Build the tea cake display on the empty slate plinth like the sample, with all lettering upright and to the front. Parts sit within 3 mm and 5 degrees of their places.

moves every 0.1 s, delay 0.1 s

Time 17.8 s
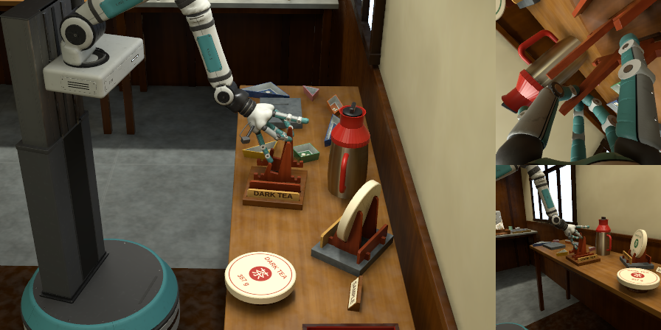C533 R532811775581558488514500599006t500489646i593470644m506509646r494509646l403468642e441682790

R500485525500498502500
R501491536500497503500
R502495544500497503500i501500499m489481485r511482486l497499498
R502498548500497503500
R501499549500497503500
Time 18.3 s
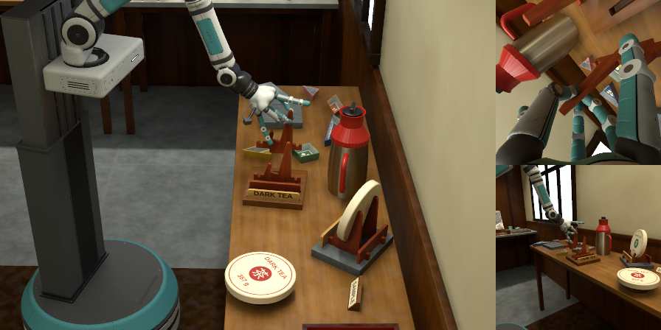C533 R533806796578562492509501600006t500489646i594470643m506509646r494509646l402468641e438677802

R501499549500497502500i498500501
R501499549499497502500
R501500549499497502500
R501500550500497501500
R501500550500497500500
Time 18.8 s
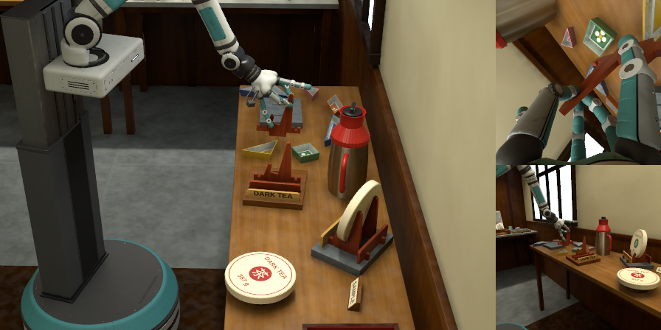C533 R534806824576565495504503600006t500489646i592470644m506509646r494509646l401468641e437678817

R501499549
R501499549500498499500r510481487l499500499
R501499549
R501499549500498499500
R500499550
